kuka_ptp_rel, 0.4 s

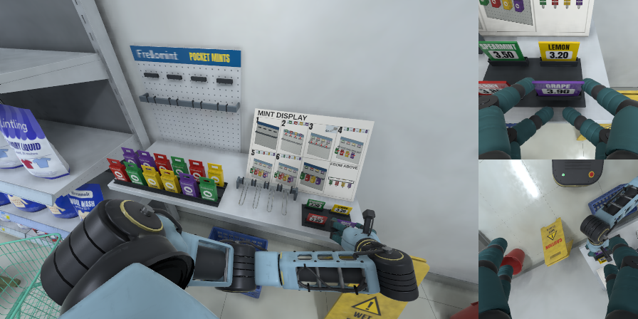R joints -13 147 46 101 -33 94 134, 375 -172 389, 0 0 -100, 0 100 0, 112, tips 19 -66 131, 19 66 131, -19 66 131, -19 -66 131. L joints 28 -9 -49 84 -34 -97 161, 547 26 39, 66 38 -64, 50 -87 0, 50, tips 19 33 131, 19 -34 131, -19 -13 127, -19 13 127. Torso joints 649. Base. Head 45 40. Camera 113 59 559, 54 54 -64, 71 -71 0

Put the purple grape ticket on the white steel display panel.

L: PTP_REL {A1 2.38, A2 0.98, A3 2.30, A4 9.12, A5 -0.33, A6 -6.50, A7 -7.57}
L: GRIP(36.1)
L: SET_thumb({thumb_x 0.0, thumb_y 8.7, thumb_z 1.9})
L: SET_index({index_x 0.0, index_y -12.7, index_z 3.0})
L: SET_middle({middle_x 0.0, middle_y -11.5, middle_z 2.8})
L: SET_ring({ring_x 0.0, ring_y 11.5, ring_z 2.6})
